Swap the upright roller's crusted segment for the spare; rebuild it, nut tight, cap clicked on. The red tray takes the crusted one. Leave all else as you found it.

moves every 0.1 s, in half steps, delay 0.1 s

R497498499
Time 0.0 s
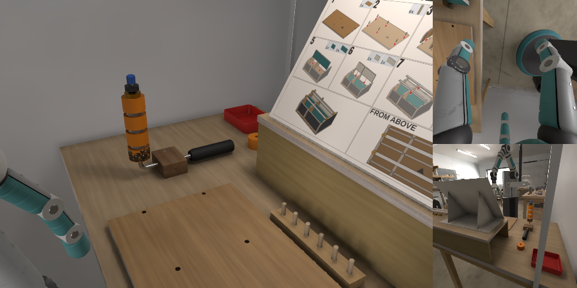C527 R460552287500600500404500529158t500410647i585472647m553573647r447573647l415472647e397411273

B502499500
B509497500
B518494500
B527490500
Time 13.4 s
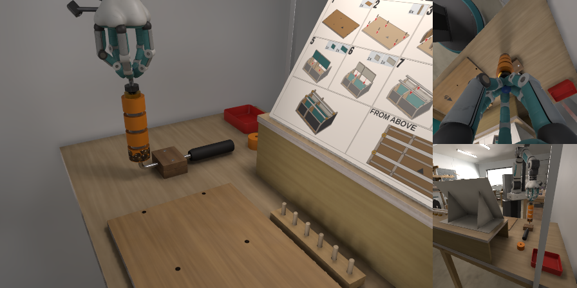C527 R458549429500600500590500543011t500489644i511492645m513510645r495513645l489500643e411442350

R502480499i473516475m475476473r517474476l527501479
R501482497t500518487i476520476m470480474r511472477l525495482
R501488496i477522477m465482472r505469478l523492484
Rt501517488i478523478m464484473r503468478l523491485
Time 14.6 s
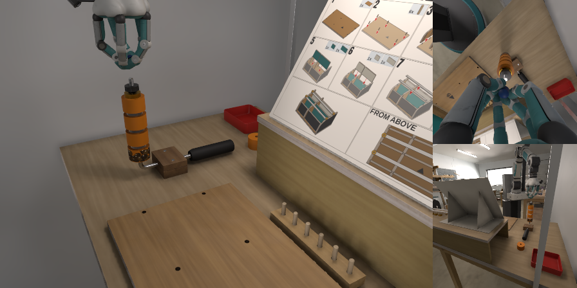C527 R458546429500600500590500543015t500489644i504514636m487512636r483497641l493491643e411441349

Rt500515491i488489495m508481495l517514487
Rt500515490i484490492m505482493r521494488l517515486
Rt500509494i490497494m500491495r510493493l511508492
Rt500502499i497499499m500498499r502499499l501502499
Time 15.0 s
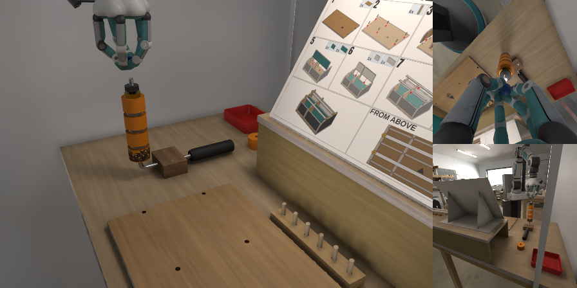C527 R458546429500600500590500543011t500489645i507514638m490511638r485498641l494490643e411441349

Rt500499500i500499500m500500499r499500500l499500500
Ri500499500m501500500r500501500l498500500
Rt500499499i500499499m501500499
Ri500499499r501501499l498501499
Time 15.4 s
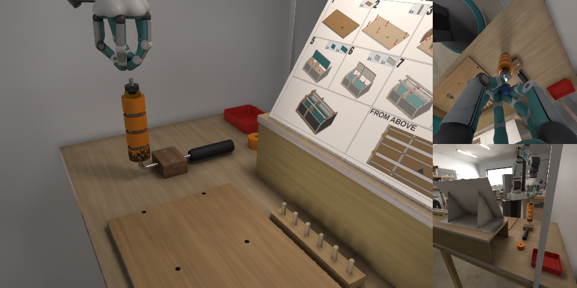C527 R458546429500600500590500543016t500487645i509514638m490513638r482500642l493488643e411441349

Rt500496500i503497500m502502500r499503500l495500500
Rt500492501i512492504m511506504r497509502l489501502
Rt500490502i515485507m516505507r500513504l487503503
Rt500493501i512486507m517505507r502513504l489504503
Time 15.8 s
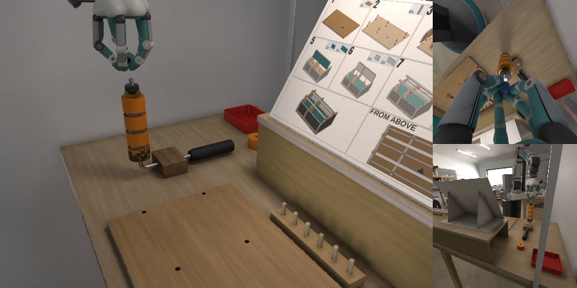C527 R458546429500600500590500543023t500480646i518507641m499517641r481507644l484490645e411441349

Ri506489505m513503505r504511503l493503502
Ri501492502m508502502r504507501
Ri500494501m505501501r502505500
hold
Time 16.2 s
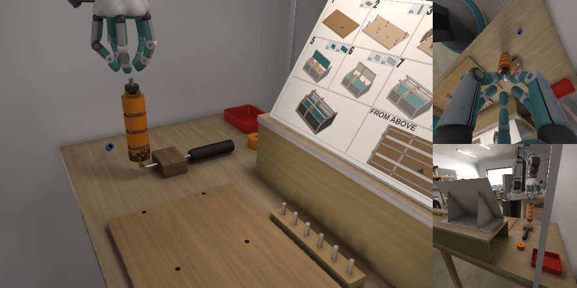C527 R458546429500600500590500543031t500476646i523494646m512519646r486518646l477493646e411441349

hold
hold
hold
R502512499
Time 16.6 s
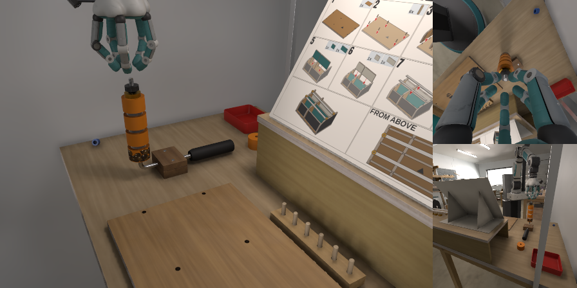C527 R458546429500600500590500543032t500476646i523493646m513519646r485519646l477493646e411441349

R502526499
R502532499
R501528497
R501516497
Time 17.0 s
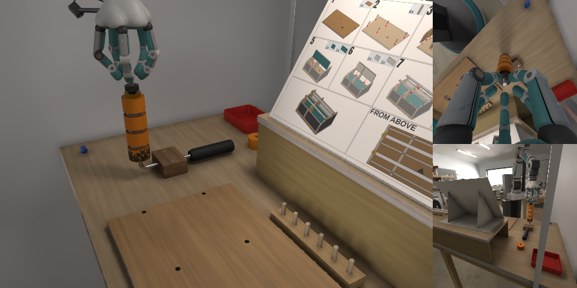C527 R458552430500600500590500543032t500476646i523493646m513519646r485519646l477493646e412443352

hold
R499500496
Rt500501500m500499500l501500500
Rt500504500i496501500m498496500r503497500l505501500
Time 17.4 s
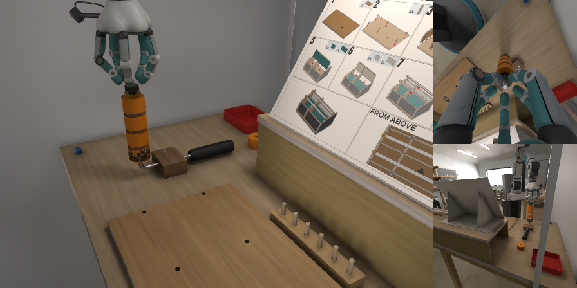C527 R458553429500600500590500543032t500476646i523493646m513519646r485519646l477493647e412443352

Rt500508500i493502500m496494500r505494500l508503500
Rt500510500i490503500m495492500r507492500l510503500
Rt500504500i496501500m498496500r503497500l505502500
Rt500504500i496501500m497496500r503496500l504501499
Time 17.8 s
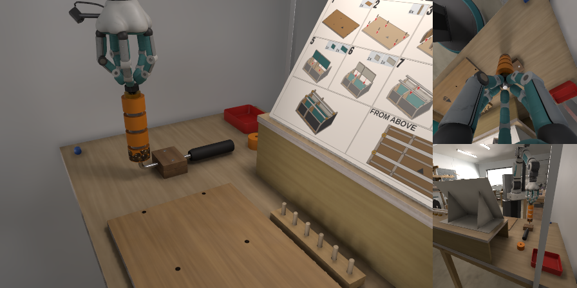C527 R458553429500600500590500543015t500485646i515495646m509513646r491513646l485495647e412443352

Rt500504498i495502497m497495497r503495497l506502496
Rt500514491i480507487m488483487r512483487l521507486
Rt500500501i499501501m499499501r501499501l500500501
Rt500505497i492503495m494492494r505492495l508503495
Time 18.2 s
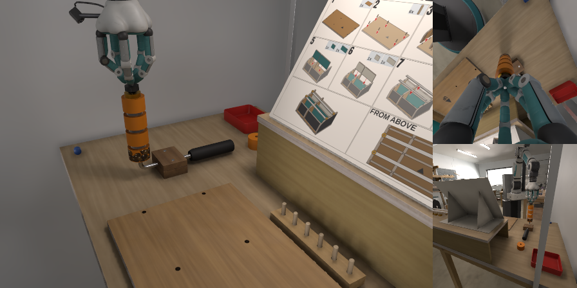C527 R458553429500600500590500543006t500490644i510497644m507509645r494509644l490497644e412443352

Rt500516490i478507484m485480482r514481483l522507483
Rt500524481i468510470m479472468r520472469l533511469
Rt500518487i475508479m483478477r516478478l526508478
Rt500512493i483506488m487484486r512484487l518506487
Rt500510494i484505489m488485487r511485488l517506488
Rt500511493i484506488m487484486r512485487l517506487
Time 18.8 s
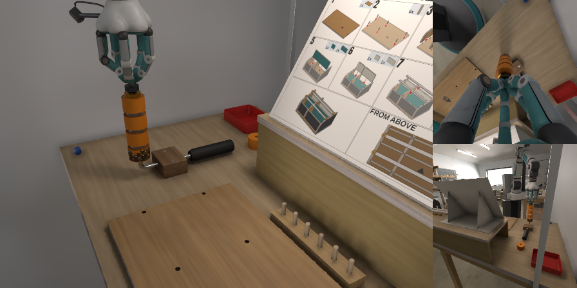C527 R458553429500600500590500543004t500491644i509497643m506508644r494508644l491497644e412443352

Rt500512492i483506487m486484485r513484485l519506486
R501498497t500510494i486505490m488486488r511486488l516506489
R501490497t500509494m489487488l515505489
R501482497i487505491m489487489r510487489l515505490
R499478498t500507496i490504494m493489492r507490493l511504493
R499476498t500508495i489504493m492489491r507489492l511504492
R499476498t500496503i506499504m503503503r497504504l494499504
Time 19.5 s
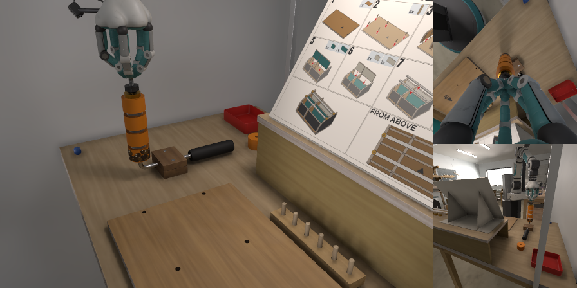C527 R458549429500600500590500543002t500491644i508497643m505508644r495507643l493497643e411442350

R501480497t500501500i500500501m499499499r500499500l500501500
Rt500497502i504499503m502503502r497503502l496499503
Rm500501501r499501501
Rm501501501r498502501l497499501
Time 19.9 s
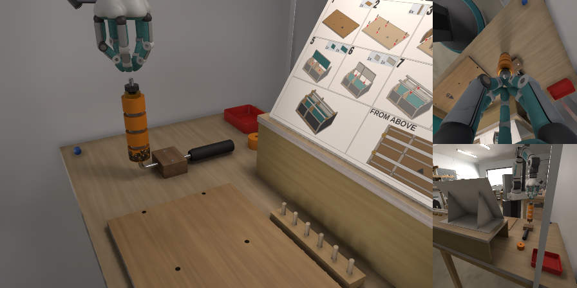C527 R458546429500600500590500543010t500487647i511496646m508510646r493510646l489496646e411442350

Rt500496499i505499500m502503500r497504500l495499500
Rt500493500i508498500m504506500r495506500l492498500
Rt500490500i510497500m506508500r494508500l490497500
hold
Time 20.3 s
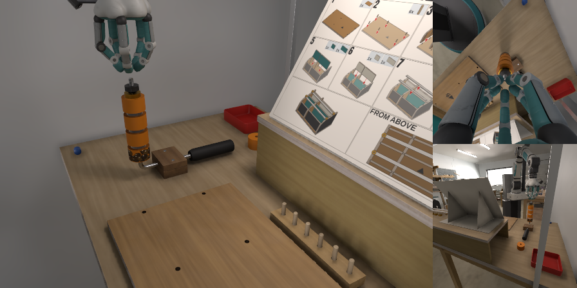C527 R458547429500600500590500543023t500480647i518494646m511515646r488515646l482494646e411442350

Rt500496500
hold
hold
R499510498
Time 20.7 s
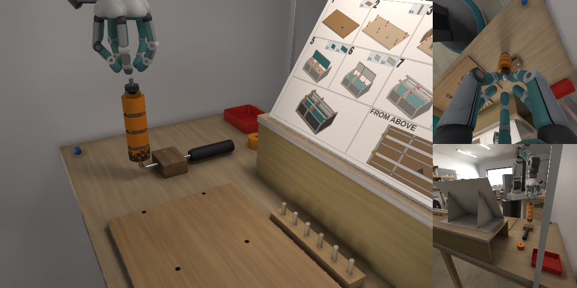C527 R458547429500600500590500543032t500476647i523493646m514519647r486519647l477493646e411442350

R499522498
R501528497
R501528497
R501516497
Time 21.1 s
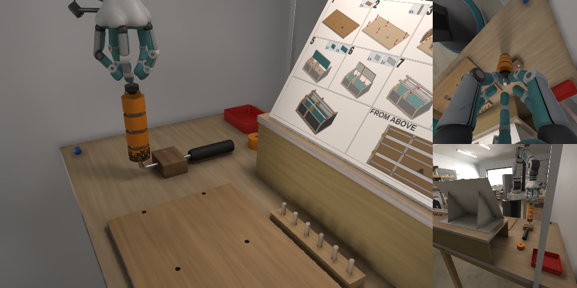C527 R458552429500600500590500543032t500476647i523493646m514519647r486519647l477493646e412443352

R499504498
hold
Rt500504500i497501500m498497500r502497500l503501500
Rt500507500i494502500m496494500r504495500l506502500
Rt500508500i490503500m494492500r506492500l509503500
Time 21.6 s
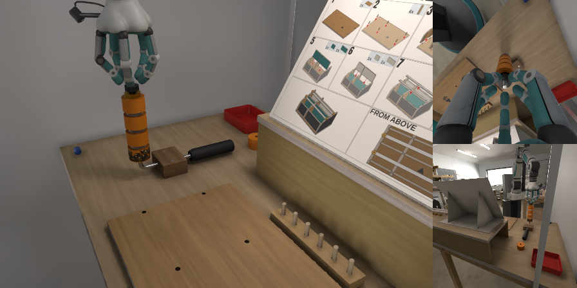C527 R458553430500600500590500543027t500479647i521494647m513517647r487517647l479493646e412443352

Ri495501500m497495500r503496500l504501500
Rt500505500i495501500m497496500r503495500l505501500
Rt500504498i495502497m496495497r504495497l505501498
Rt500514491i480507487m487483487r513483487l520506488
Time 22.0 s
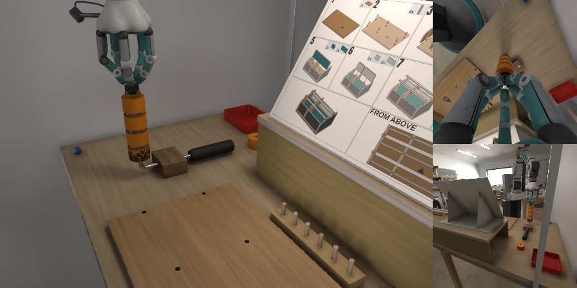C527 R458553430500600500590500543012t500486647i514495646m508511647r491511647l485495646e412443352

Rt500501500i498501500m499499500r501499500l502501500
Rt500504498i495501497m496494496r504495496l505502497
Rt500513493i483505489m488484487r512484488l516506489
Rt500522484i472509476m481474474r519475474l528510476
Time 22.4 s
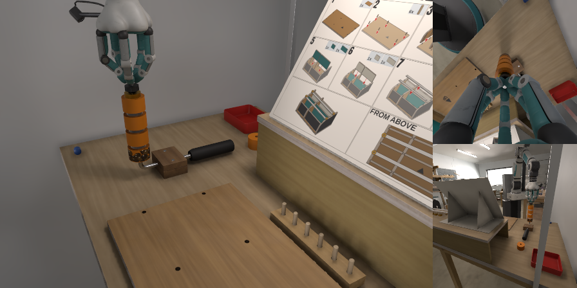C527 R458553430500600500590500543005t500490645i509497644m506508645r494508645l490496644e412443352

Rt500518487i476508481m484478479r516478479l524508481
Rt500515490i480507485m486481483r514481483l520508485
R499502498500500500500t500511493i484505489m490485487r510486488l515506489
R499494498t500509494i486504491m491487489r509488490l513505491
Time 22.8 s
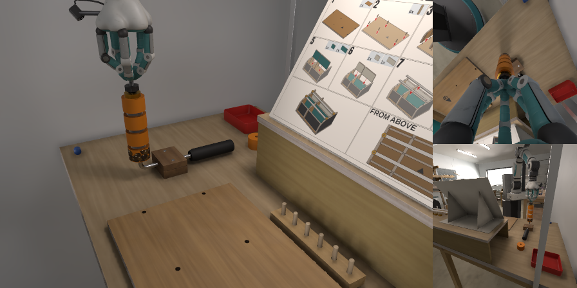C527 R458552430500600500590500543000t500491644i507498643m504507644r495506643l493497642e412443352

R499484496t500497502i504499503m502502502r498503502l495499503
R501476496t500501499i499501499m498497498r502498499l501501500
R501474497t500504498i497501498m496495497r503496498l503502499
R501478497t500499501i502499502m501501501r499502502l498500502
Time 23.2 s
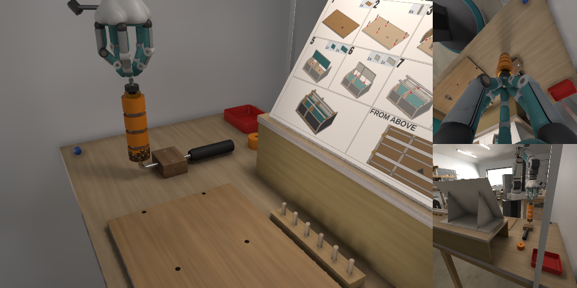C527 R458548429500600500590500543006t500488646i510497644m506509645r494508645l490496644e411442350

R499486498
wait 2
Ri501500500m500501500
Rt500497500i504499500m502503500r498503500l496499501
Rt500493500i507498500m504506500r496506500l493498501
